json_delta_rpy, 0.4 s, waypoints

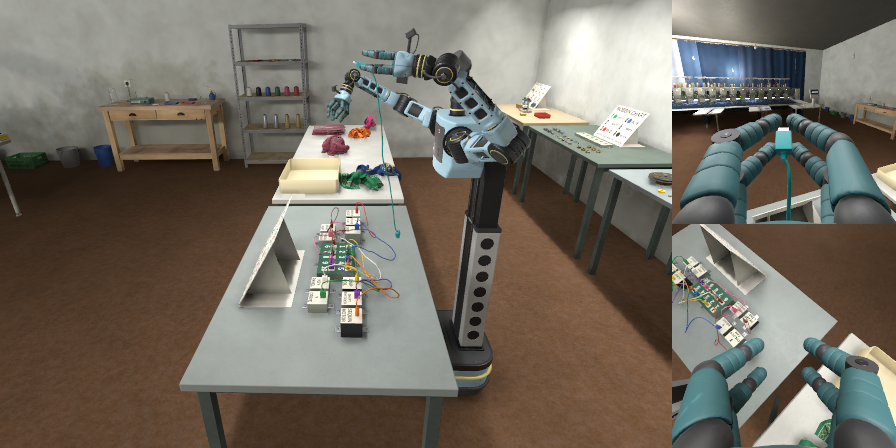R 568 -364 503, 40 40 -82, 71 -71 0, 40, tips 19 -28 131, 19 28 131, -19 28 131, -19 -28 131. L 426 465 814, 96 -28 11, -28 -96 0, 4, tips 19 10 131, 19 -10 131, -19 -15 132, -19 15 132. Base. Camera 450 1705 888, 5 -90 -43, -100 -5 -2

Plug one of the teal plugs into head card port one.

{"right": {"position": {"x": 1.4, "y": 3.0, "z": 0.3}, "rotation": {"roll": -0.2, "pitch": 0.0, "yaw": 0.0}, "index": {"index_x": 0.0, "index_y": 0.1, "index_z": 0.0}, "middle": {"middle_x": 0.0, "middle_y": 0.1, "middle_z": 0.0}, "ring": {"ring_x": 0.0, "ring_y": -0.1, "ring_z": 0.0}}, "left": {"position": {"x": 1.7, "y": 3.7, "z": -1.5}, "rotation": {"roll": -0.2, "pitch": 0.1, "yaw": 0.0}, "thumb": {"thumb_x": 0.0, "thumb_y": -0.5, "thumb_z": -0.8}, "index": {"index_x": 0.0, "index_y": 0.4, "index_z": -0.3}, "middle": {"middle_x": 0.0, "middle_y": 38.9, "middle_z": -24.5}, "ring": {"ring_x": 0.0, "ring_y": -38.8, "ring_z": -24.1}}, "base": {"forward": -7.4, "left": -9.3, "turn_left": 0.0}}
